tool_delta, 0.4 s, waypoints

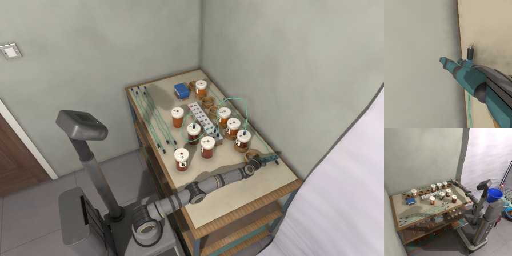R 450 1084 859, 41 -44 80, 65 75 8, 41, tips 58 74 73, 29 123 78, 5 132 82. Base. Camera 1187, 0 73 68, 100 0 0

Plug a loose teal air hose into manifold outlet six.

R497505497500500500499t501499500i500500499m500500500 B500500500
